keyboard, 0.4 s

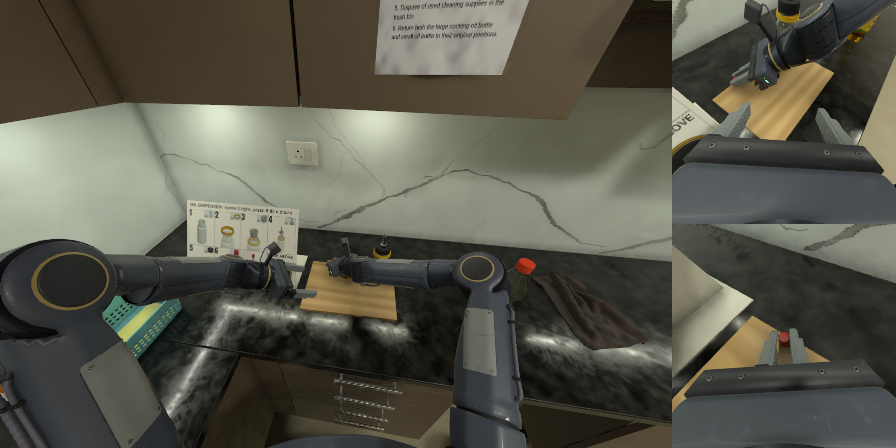R -14 648 625, -42 57 70, 86 0 51, 15. L -91 539 443, 74 57 35, 44 -1 -90, 95. Base. Camera 679, 0 59 80, 100 0 0

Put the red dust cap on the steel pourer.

R> d3 r18 s6 x6
